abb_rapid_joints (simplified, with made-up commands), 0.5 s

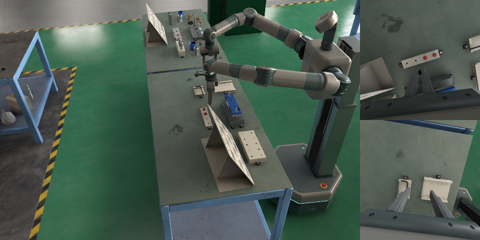R joints 113 43 -118 80 -72 82 -61, 690 -359 163, 0 0 -100, -100 -5 0, 67. L joints 105 4 -112 57 -66 81 41, 744 13 141, 1 0 -100, -11 -99 0, 12. Torso joints 679. Base. Camera 1010 1671 1360, -3 -78 -63, -100 8 -5
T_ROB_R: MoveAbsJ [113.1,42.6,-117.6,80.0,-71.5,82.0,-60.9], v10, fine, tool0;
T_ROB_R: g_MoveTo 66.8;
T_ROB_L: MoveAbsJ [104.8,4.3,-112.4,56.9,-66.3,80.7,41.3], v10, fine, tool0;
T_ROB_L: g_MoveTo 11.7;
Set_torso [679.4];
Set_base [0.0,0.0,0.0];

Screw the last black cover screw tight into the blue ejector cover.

T_ROB_L: MoveAbsJ [113.5,3.1,-116.6,72.4,-59.1,75.2,106.2], v200, fine, tool0;
T_ROB_L: g_MoveTo 0.0;
Set_base [0.0,-0.1,0.0];
